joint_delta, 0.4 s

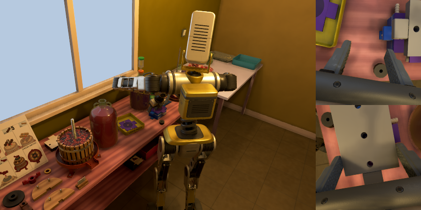R joints 59 -4 -61 50 -107 90 -88, 459 77 129, -30 31 -90, 72 69 0, 89. L joints 65 41 -105 134 35 -99 -50, 317 167 127, 37 23 -90, 53 -85 0, 58. Torso joints 475. Base. Camera -1042 416 999, 84 -18 -52, -16 -98 7

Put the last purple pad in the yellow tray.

R500500501500500501499490 L500499500499500499500500 B500500495
